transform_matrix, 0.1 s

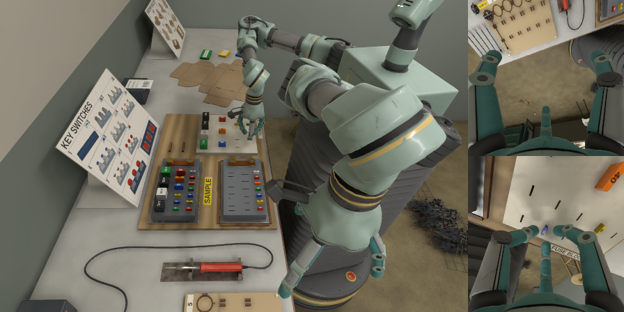R 354 -203 57, 1 0 -100, -24 -97 0, 27, tips 0 -22 146, 19 11 147, -19 11 147. L 430 438 354, 0 0 -100, 0 -100 0, 142, tips 0 82 147, 71 -41 147, -71 -41 147. Base. Camera 617 605 754, -17 -69 -70, -98 21 4
right matrix: 0.971 -0.238 0.005 0.354 -0.238 -0.971 0.000 -0.203 0.005 -0.002 -1.000 0.057; gripper: 0.027; thumb: 0.000 -0.022 0.146; index: 0.019 0.011 0.147; middle: -0.019 0.011 0.147
left matrix: 1.000 -0.001 -0.003 0.430 -0.001 -1.000 0.000 0.438 -0.003 0.000 -1.000 0.354; gripper: 0.142; thumb: 0.000 0.082 0.147; index: 0.071 -0.041 0.147; middle: -0.071 -0.041 0.147
base: 0.000 0.000 0.000

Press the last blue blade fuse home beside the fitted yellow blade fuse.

right matrix: 0.971 -0.239 0.006 0.354 -0.239 -0.971 -0.001 -0.203 0.006 0.000 -1.000 0.056; index: 0.018 0.011 0.147
left matrix: 1.000 -0.001 -0.003 0.430 -0.001 -1.000 0.001 0.438 -0.003 -0.001 -1.000 0.354
